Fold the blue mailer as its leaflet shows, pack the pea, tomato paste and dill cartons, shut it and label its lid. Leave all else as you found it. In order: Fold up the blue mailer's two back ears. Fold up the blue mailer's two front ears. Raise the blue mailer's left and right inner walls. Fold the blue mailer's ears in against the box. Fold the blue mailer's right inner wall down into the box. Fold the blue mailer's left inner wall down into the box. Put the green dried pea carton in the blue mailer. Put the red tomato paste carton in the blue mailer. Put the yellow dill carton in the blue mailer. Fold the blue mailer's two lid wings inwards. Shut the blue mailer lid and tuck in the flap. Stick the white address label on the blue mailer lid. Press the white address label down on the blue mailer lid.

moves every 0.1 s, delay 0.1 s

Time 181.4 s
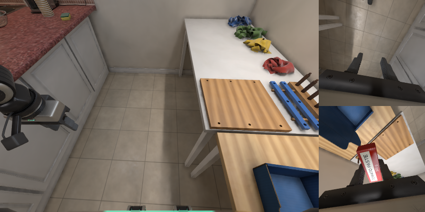C552 R608534283524591534419500558039e624523208 L424594302501599514400500501050e370533252 E500552

R500500500 B517499422
B517499420
B517499419
B517498419
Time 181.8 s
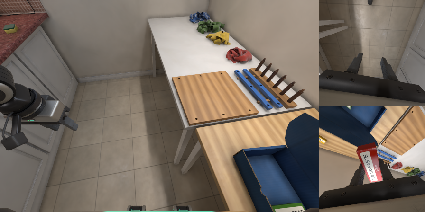C552 R608535283524591534419500558039e624523207 L424594302501599514400500501050e370533252 E500552

B517498419
R501500500 L501500501 B517499420
B517499422
B516499425
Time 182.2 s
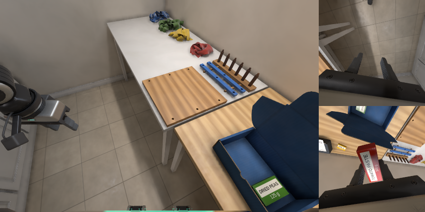C552 R608535283524591534419500558039e624523207 L424594302501599514400500501050e370533253 E500552

B515499429
L500500499 B514499433
B513499439
B512500445
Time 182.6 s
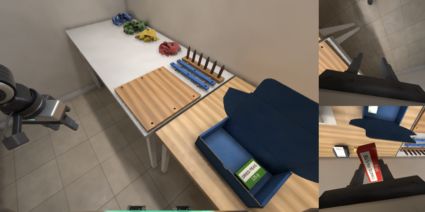C552 R608535283524591534419500558039e624523208 L424594302501599514400500501050e370533251 E500552

B510500452
R499499500 B509500459
L499499499 B507499467
B505500475
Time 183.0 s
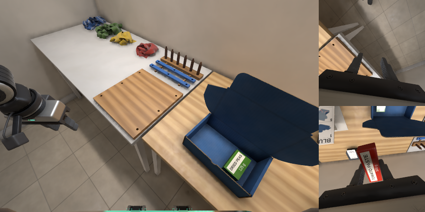C552 R608534283524591534419500558039e624523209 L424594302500599514400500501050e370533249 E500552

R500500500 B504500483
R499500501 L499500499 B502500491
R499500501
B500500499
